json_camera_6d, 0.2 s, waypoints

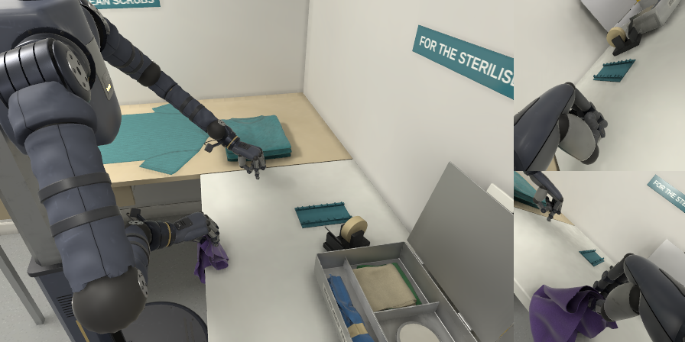R -130 182 934, 41 56 71, 72 -69 13, 1, tips 15 34 125, 22 51 126, 4 50 126, -13 47 122, -28 49 109. L 1 18 1234, 32 86 40, -85 7 53, 0, tips 21 -45 81, 17 -48 125, 6 -44 74, -10 -40 67, -22 -39 60. Base. Camera 1611, -1 -83 -56
{"right": {"position": [-0.130, 0.182, 0.934], "rotation": [-0.562, -0.457, 0.689, 0.716, -0.687, 0.128], "gripper": 0.001, "thumb": [0.015, 0.034, 0.125], "index": [0.022, 0.051, 0.126], "middle": [0.004, 0.050, 0.126], "ring": [-0.013, 0.047, 0.122], "little": [-0.028, 0.049, 0.109]}, "left": {"position": [0.001, 0.018, 1.234], "rotation": [-0.428, 0.505, -0.750, -0.847, 0.067, 0.528], "gripper": 0.000, "thumb": [0.021, -0.045, 0.081], "index": [0.017, -0.048, 0.125], "middle": [0.006, -0.044, 0.074], "ring": [-0.010, -0.040, 0.067], "little": [-0.022, -0.039, 0.060]}, "base": [0.000, 0.000, 0.000]}

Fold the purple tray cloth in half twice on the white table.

{"right": {"position": [-0.124, 0.179, 0.934], "rotation": [-0.533, -0.465, 0.707, 0.736, -0.667, 0.115], "gripper": 0.000, "thumb": [0.016, 0.047, 0.121], "index": [0.021, 0.043, 0.123], "middle": [0.004, 0.045, 0.124], "ring": [-0.013, 0.047, 0.122], "little": [-0.028, 0.050, 0.109]}, "left": {"position": [0.001, 0.018, 1.234], "rotation": [-0.428, 0.505, -0.750, -0.847, 0.067, 0.528], "gripper": 0.000, "thumb": [0.021, -0.045, 0.081], "index": [0.017, -0.048, 0.125], "middle": [0.006, -0.044, 0.075], "ring": [-0.010, -0.040, 0.067], "little": [-0.022, -0.039, 0.060]}, "base": [0.000, 0.000, 0.000]}
